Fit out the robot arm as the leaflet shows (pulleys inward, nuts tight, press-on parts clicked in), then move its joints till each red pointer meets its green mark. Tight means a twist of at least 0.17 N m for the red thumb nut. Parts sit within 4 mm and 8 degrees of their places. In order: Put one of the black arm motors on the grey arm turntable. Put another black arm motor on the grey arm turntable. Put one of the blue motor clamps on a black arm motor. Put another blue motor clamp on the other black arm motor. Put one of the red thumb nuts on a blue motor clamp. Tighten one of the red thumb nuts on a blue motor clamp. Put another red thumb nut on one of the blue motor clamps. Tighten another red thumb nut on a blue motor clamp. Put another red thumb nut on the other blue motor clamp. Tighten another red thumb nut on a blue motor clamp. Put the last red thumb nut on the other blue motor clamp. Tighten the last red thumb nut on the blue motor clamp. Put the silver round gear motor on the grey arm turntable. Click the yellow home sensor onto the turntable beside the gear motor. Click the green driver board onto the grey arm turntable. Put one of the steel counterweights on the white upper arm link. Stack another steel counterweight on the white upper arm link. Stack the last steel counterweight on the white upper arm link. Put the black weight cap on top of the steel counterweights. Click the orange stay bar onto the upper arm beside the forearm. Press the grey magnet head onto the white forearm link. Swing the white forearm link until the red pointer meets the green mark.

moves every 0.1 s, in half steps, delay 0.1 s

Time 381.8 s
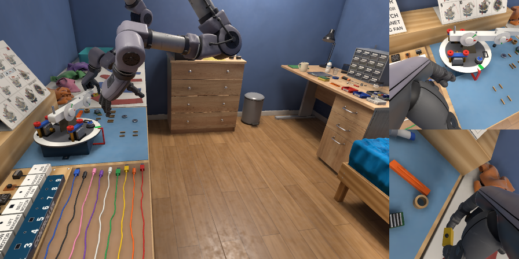C527 R363615575523594524405527487013t512526624i522562626m505545562r488543556l472540551e429513603 L443571441523581555594468509096t515512623i526395624m505394625r484394622l460398603e525523458

R487482510485432485500
R486482513488430483500
R485480511490432483500
R485480511492432482500
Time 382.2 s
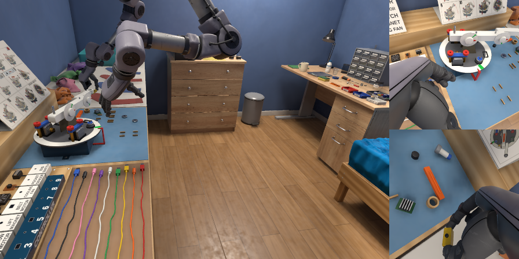C527 R360612577521595525423532445013t512526624i522562626m505545562r488543556l472540551e415503616 L443571441523581555594468509096t515512623i526395624m505394625r484394622l460398603e525523458

R484480514496432480500
R484478514497430479500
R483478516499432478500
R484478518501434478500
